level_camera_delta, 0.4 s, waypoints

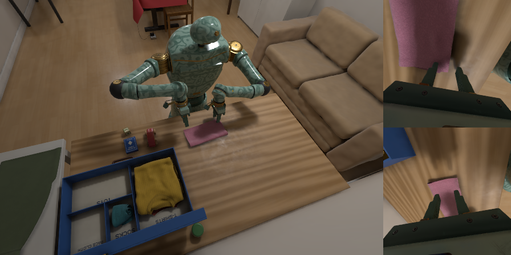R -4 816 563, 19 93 -31, -27 35 90, 34. L 191 890 654, 5 99 -14, -30 14 94, 43. Base. Camera 1677, 3 84 54, 100 -4 0

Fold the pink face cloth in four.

R500500500 L500509499500500500500 B500500500
